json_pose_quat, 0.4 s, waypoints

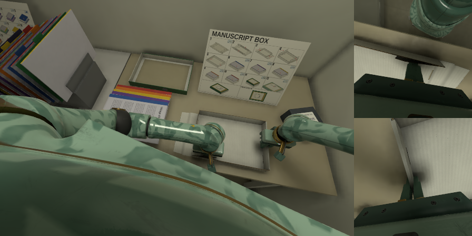R 426 -256 820, 1 -1 -100, -21 98 -1, 6. L 285 -29 822, 2 -12 -99, -20 97 -12, 0. Base. Camera 89 25 1478, 41 18 -89, 41 -91 0
{"right": {"position": [0.426, -0.256, 0.820], "rotation": [0.002, -0.104, 0.995, -0.006], "gripper": 0.006}, "left": {"position": [0.285, -0.029, 0.822], "rotation": [0.006, -0.103, 0.993, -0.059], "gripper": 0.000}, "base": [0.000, 0.000, 0.000]}

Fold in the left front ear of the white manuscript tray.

{"right": {"position": [0.426, -0.255, 0.820], "rotation": [0.003, -0.100, 0.995, -0.005], "gripper": 0.000}, "left": {"position": [0.306, -0.011, 0.839], "rotation": [0.003, -0.099, 0.993, -0.062]}}
